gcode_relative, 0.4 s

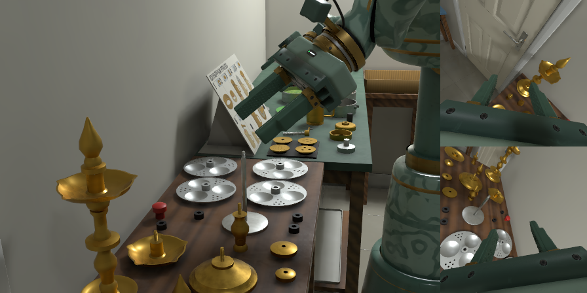R 370 -159 324, 60 66 -46, 63 -4 77, 60. L 302 487 403, 72 36 -59, 56 -81 18, 60. Base. Camera 186 1117 593, 24 -91 -33, -97 -24 -4

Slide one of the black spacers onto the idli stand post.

T1 G91 G1 X24.8 Y54.7 Z11.5 A-28.8 B-20.1 C30.1 S60.4
T2 G91 G1 X19.9 Y-29.3 Z-1.3 A2.1 B4.4 C-2.8 S60.0
